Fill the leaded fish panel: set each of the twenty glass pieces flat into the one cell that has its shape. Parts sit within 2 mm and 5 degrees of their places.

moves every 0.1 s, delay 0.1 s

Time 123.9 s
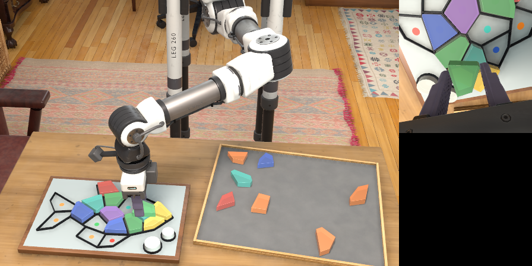C537 R460719475502600507510492599039e530652521

R452506500501521502500
R462506501501516501500
R477504500500510501500
R488502500500505501500
R496501500500502500500
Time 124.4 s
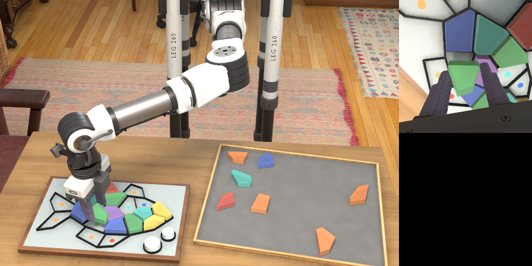C537 R441722475502600508539492592039e514656519

hold
hold
hold
hold
R500503499
R501506499500500501500
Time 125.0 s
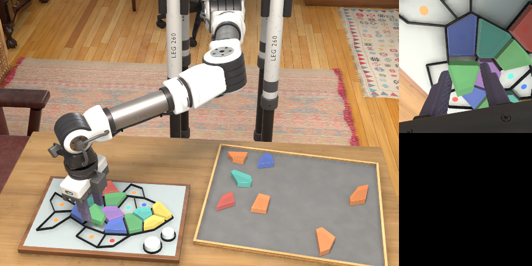C537 R440722475503600508540491591039e513656519

R501508500
R501508500
R499507500
R499506500
R500504500
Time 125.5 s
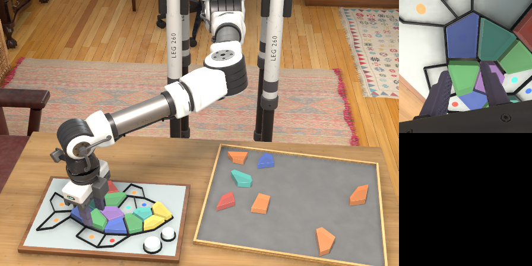C537 R440726475502600508540492591039e514659519

R501503500
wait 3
R500500500500500500510
R500500500500500500506
hold
hold
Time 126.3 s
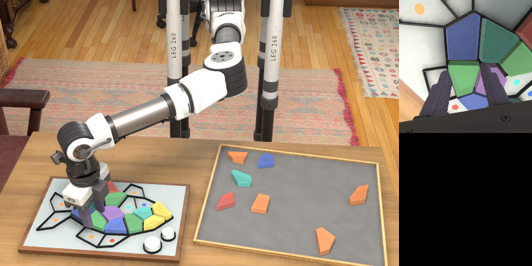C537 R440727475502600508540492591039e514659519

hold
hold
hold
hold
R500497500
R500491500
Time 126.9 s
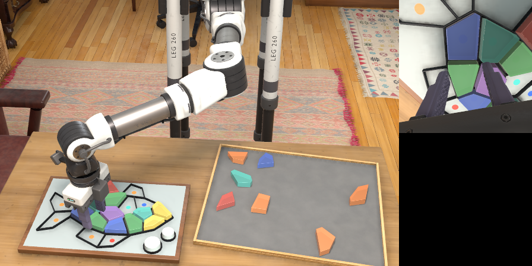C537 R440727475502600508540492591045e514659519

R502485501
R505481502
R513485505500501500503
R524494511499502500500
R537500516
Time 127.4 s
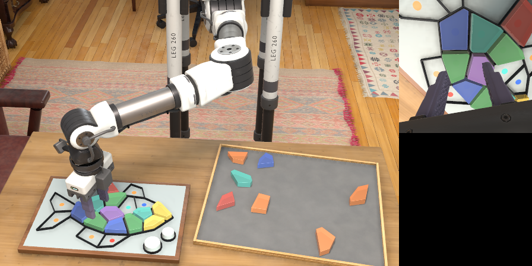C537 R446720478502600507542493591048e521654520

R547499520499502501500
R553497522499502501500
R555498523499502501500
R555500523500503500500
R555500524500503500500
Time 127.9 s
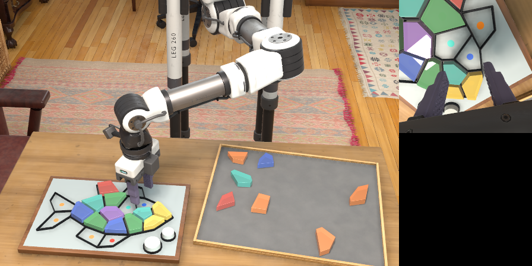C537 R472720489501600504545496589048e551650527

R555500524499502500500
R556501524499502500500
R556503523499503500500
R555504523500503501500
R554505523500502501500
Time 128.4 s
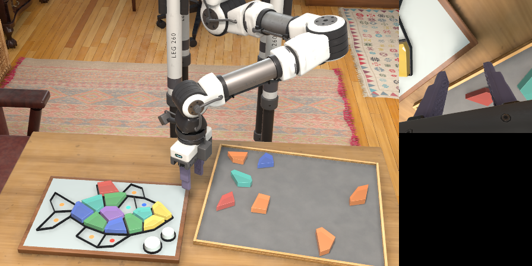C537 R501721502500600502550498587048e578648545

R553506523499502500500
R547507520499502500500e533504542
R538506516500502500500
R526505511
R515503507
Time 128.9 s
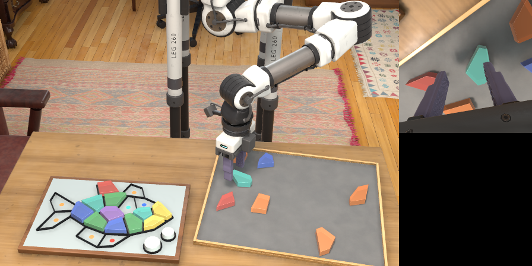C537 R523724512500600500552500585048e594649566

R507502503
hold
hold
R500500500
R500500500499500500500
hold
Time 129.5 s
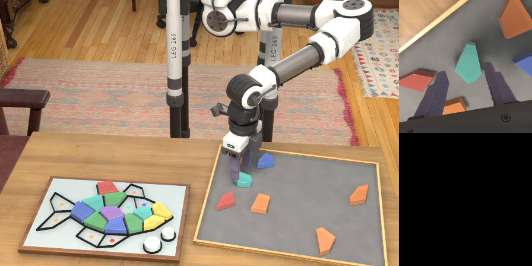C537 R525724513500600500552500585048e595649567

hold
R501503500500499500500
R502507500
R501510500500499500500
R500511500500499500500
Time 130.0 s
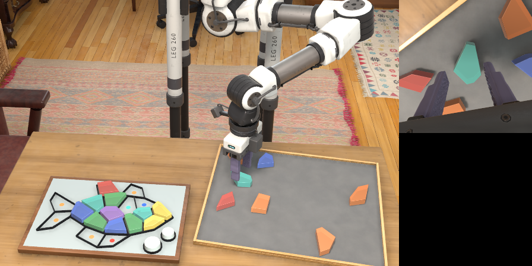C537 R526726513500600500551500586048e595650567

R500510500
R500508500
hold
hold
hold
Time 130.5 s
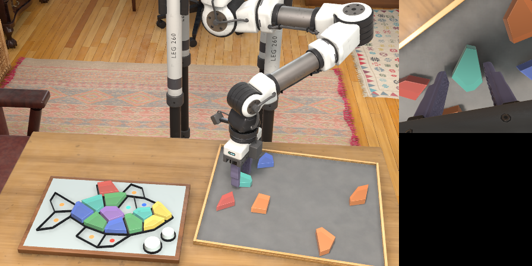C537 R526730513500600500551500586048e595652567

R500500500500500500482
hold
hold
hold
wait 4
R500494500
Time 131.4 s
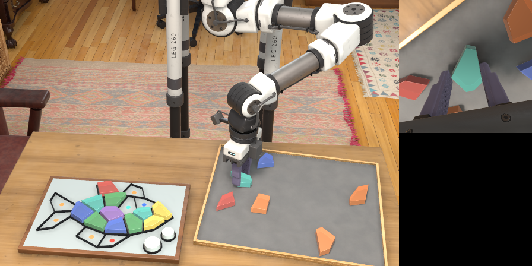C537 R526730513500600500551500586038e595652567

R500488500
R497481499500501500500
R491477497500503500500
R478479492500507501500
R466484487500511501500
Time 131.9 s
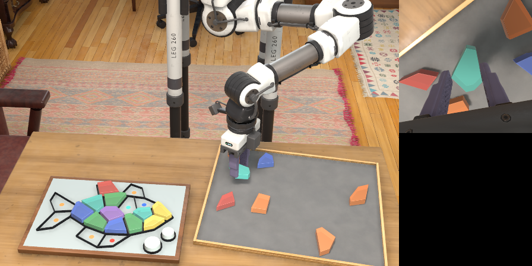C537 R521721511499600500555501584038e593647564

R453489482500515501500
R444493480499518502500
R440497479499519503500
R439501478499520503500
R439504478499520502500
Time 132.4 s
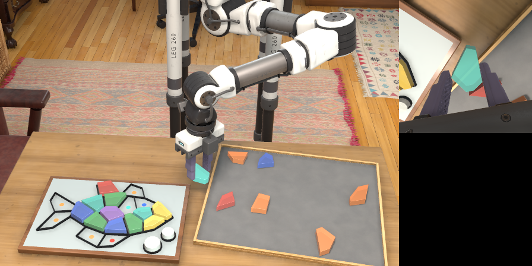C537 R493718501496600500579503562038e574649542

R439505479498520502500
R441506479498519502500
R445507480498518502500
R454507483498515502500
R464506487498512502500
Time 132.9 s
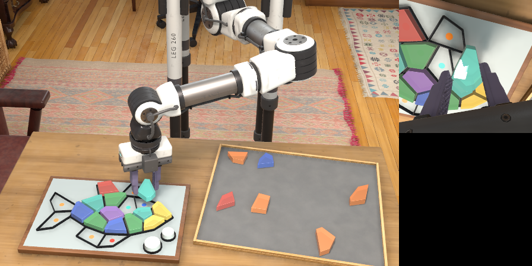C537 R463721490493600499594507532038e550654526

R478504491498507501500
R488503495499504501500
hold
hold
hold
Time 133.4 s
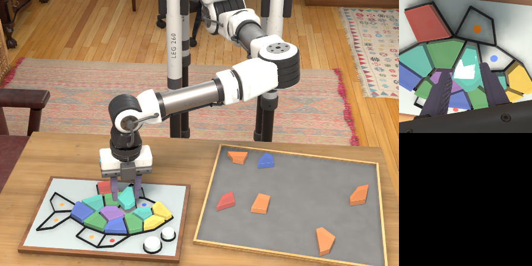C537 R457722487491600499596509525038e544656524

hold
R500503499500500499500
R500506499
R500508499
R500508500
R500507500
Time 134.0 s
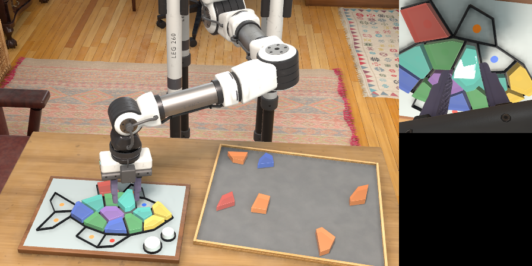C537 R457725487492600499596508525038e543657523

R500506500
R500504500
R500502500
hold
hold
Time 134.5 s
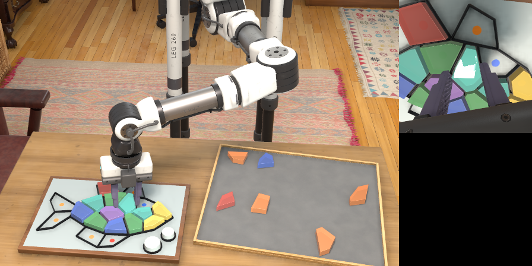C537 R457727487492600499596508525038e543658523

R500500500500500500510
R500500500500500500506
hold
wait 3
R500497500
R500491500
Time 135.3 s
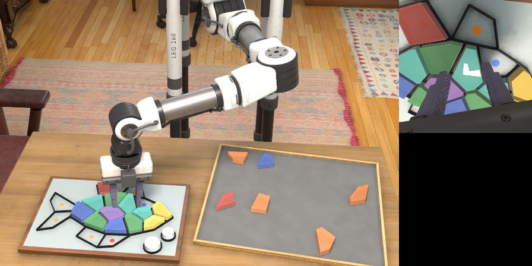C537 R457727487492600499596508525044e543658523

R502485501
R505481503499501499500
R512486509500503499513
R522495516500506499500
R534500524500509499500
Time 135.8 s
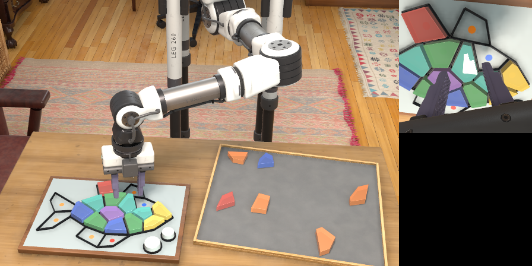C537 R460720490493600498597507522045e549654526

R543498531500511499500
R548497534500512499500
R550498536500513498500e550499531
R551500536500513498500e546499534
R551502536500513498500
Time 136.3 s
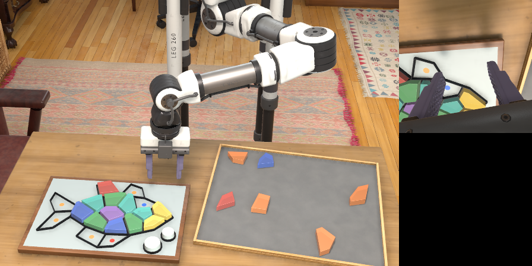C537 R484720507495600498600505501057e573652541

R551503537501513498500
R551504537501514498500
R550505535501513498500
R548507534501513497500
R543507531500511497500
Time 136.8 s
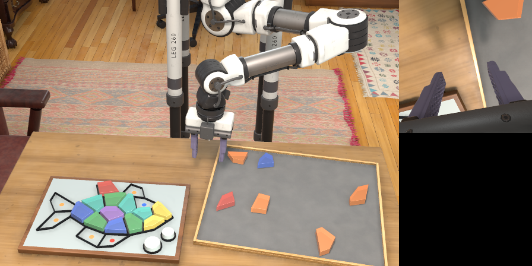C537 R510722526497600499597502478057e594651566

R535506525500509498500
R525505518501506499500
R515504510501504499500
R507502504
R502501501
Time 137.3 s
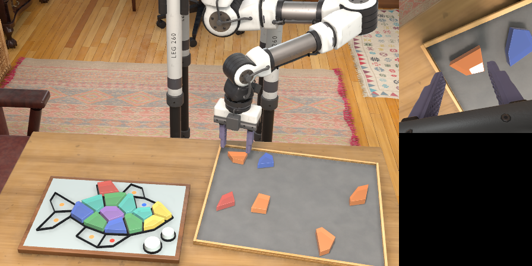C537 R524725536500600499594500465057e601651581

hold
hold
hold
R499503500
R499507501
R499511501501499500500
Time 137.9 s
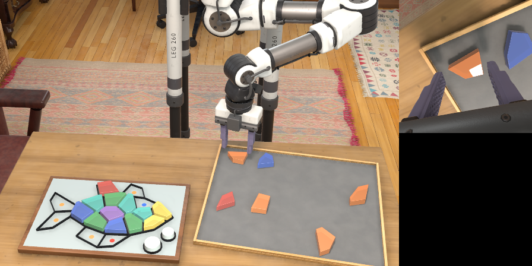C537 R524726536500600499594500465057e601651581

R499512500
R500510500e502510499
R500508500e502509500
R500505500e501504500
R500502500
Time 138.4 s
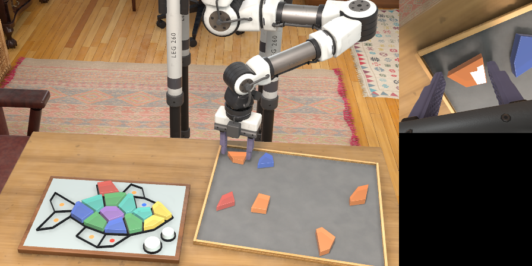C537 R524731536500600500594500466057e601655579

hold
R500500500500500500483
R500500500
hold
hold
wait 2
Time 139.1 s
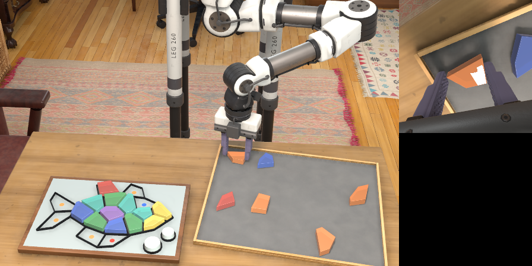C537 R524731536500600500594500466049e601655579

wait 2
R500494500
R500487500
R499481499500498500500
R496478498500495500500
R491479494500488500500
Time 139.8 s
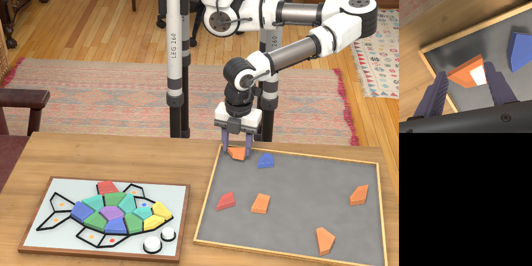C537 R524725536500600500595500468049e600651580

R485484491500480500500
R479490488500472501500
R476493486500468501500
R474496485500465500500
R474498485500464500500
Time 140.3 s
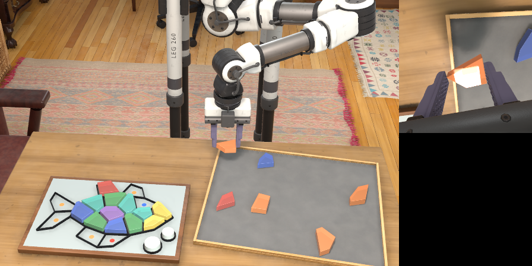C537 R514718530500600500599500512049e594647566

R474500485500464500500
R474500484499464500500
R473500485499464500500
R473500485500465500500
R474500485500465501500
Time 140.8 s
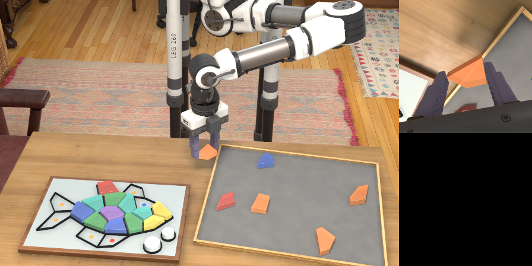C537 R500718522500600500571500571049e582644551

R474500485500464501500
R474500485500464500500
R474500485500464500500
R474500484499464500500
R474500484499464500500
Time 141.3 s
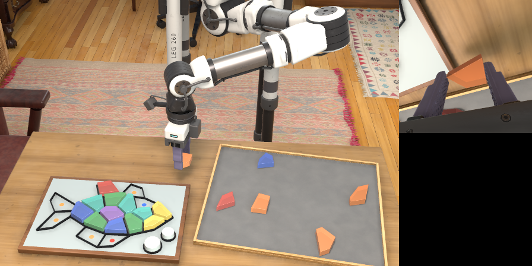C537 R486718514499600501513499599049e569642539

R474501485500464500500
R474502485500464500500
R474503485499464500500
R474505485499465500500
R474506485500466500500
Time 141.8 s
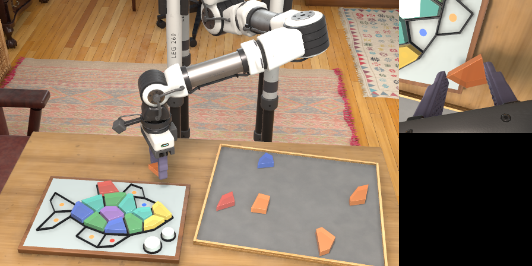C537 R472719506500600500449500586049e555641531

R476507486500468500500
R480507489500472500500
R484505491499478500500
R490504494499486500500
R495503497500493500500
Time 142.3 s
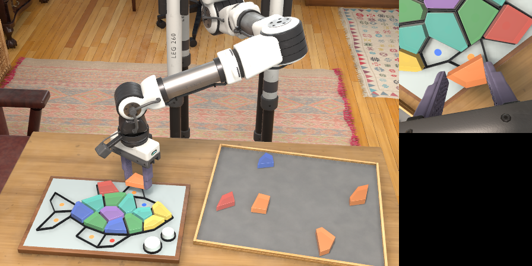C537 R462723499500600500414500551049e544642526

hold
hold
hold
R500503500499500501500
R499506500
